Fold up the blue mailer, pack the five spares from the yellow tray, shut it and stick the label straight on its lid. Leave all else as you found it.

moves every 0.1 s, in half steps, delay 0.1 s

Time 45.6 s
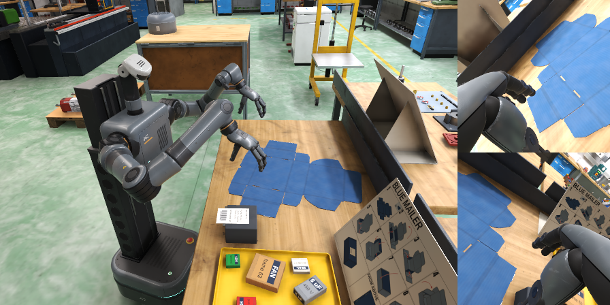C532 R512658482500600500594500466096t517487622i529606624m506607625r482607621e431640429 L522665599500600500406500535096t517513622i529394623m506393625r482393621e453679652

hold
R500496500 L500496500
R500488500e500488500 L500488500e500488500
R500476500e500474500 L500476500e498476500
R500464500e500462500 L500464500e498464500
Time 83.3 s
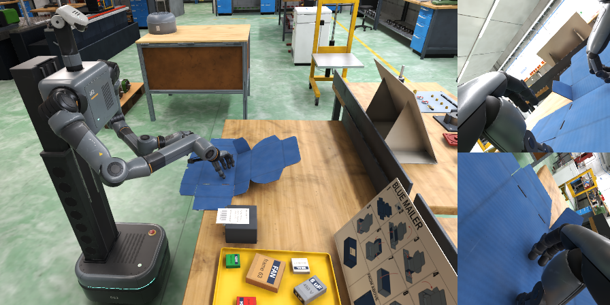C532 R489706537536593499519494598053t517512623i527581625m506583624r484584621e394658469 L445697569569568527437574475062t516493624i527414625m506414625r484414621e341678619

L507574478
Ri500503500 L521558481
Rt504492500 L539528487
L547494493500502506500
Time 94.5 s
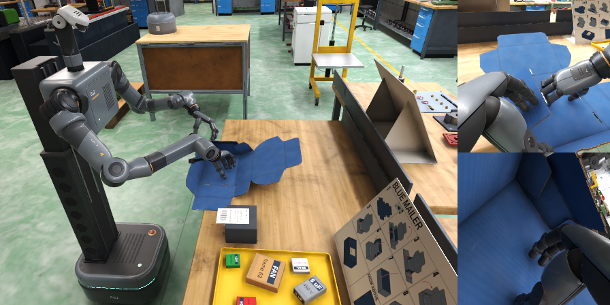C532 R490706537536593498520495598057t517510624i527584625m506583624r484584621e394658469 L464680567493580440401500511062t517493624i527414625m506414625r484414621e369667646

Ri500499500
Rt500501500
Rt499501500
Rt499500500i500501500m500501500 Li500501500
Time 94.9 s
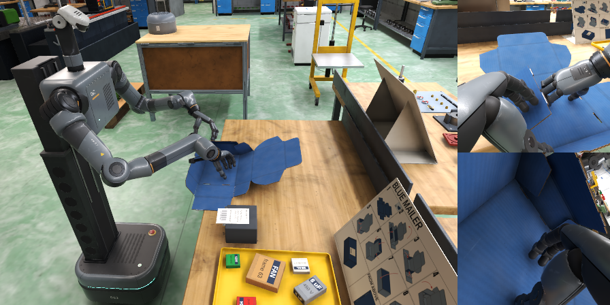C532 R490706537536593498520495598056t517510624i527583625m506583624r484584621e394658469 L464680567493580440401500511062t517493624i527414625m506414625r484414621e369667646

R496514498500500502500t499497500i500503500m500503500r500502500 L501498512r500503500
R490534495498500504500t500497500 L506490532t500489500i499507500m500503500
R488540493496498506500r500502500 L510484557t501474497i499515499m500508499
Rt501496500i500503500 L517482577500502500500t503461491i498523497m500513498
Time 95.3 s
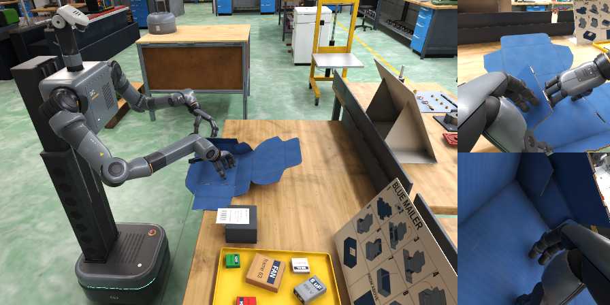C532 R489706537536593498519494598058t515510623i527585624m506585624r484585621e394658469 L464677574493580440401500511046t517482624i526421624m506417624r484416621e368665649

Ri500502501 L520488592t500508500i500496500m500500501
Rt502495500i500502501 L520496598t499521502i501487501m500495501
R492538493t503495500i500503501 L517506599i502481501
L517512599i501493500
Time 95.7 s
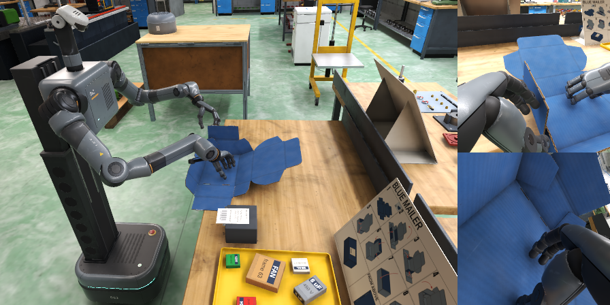C532 R489706537536593499519494598059t515510623i527585625m506586624r484586621e394658469 L467676594493580440401500512053t517487623i527417625m506417625r484416621e365659657

Rt504494500 L516500587i500499500
R492536493494500506500 L516476567i500503500
Rt504494500i500504500 L515446539
L515420513502504498500
